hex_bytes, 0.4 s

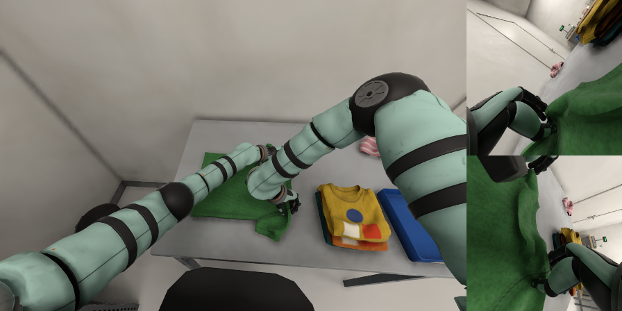R 175 569 230, 13 93 -35, 90 4 43, 16, tips 13 25 104, 18 53 106, 3 54 105. L 192 569 456, 40 87 29, -82 48 -30, 15, tips 13 -25 104, 18 -52 106, 3 -53 106. Base. Camera 592, -1 77 64, 100 1 0

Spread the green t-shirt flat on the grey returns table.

7BC88980D7FD8057AAA358047FE8077FD8277FD8017E97F883C77783E8267F28049F57FA8028007F27F67FF8077E77FF800800800
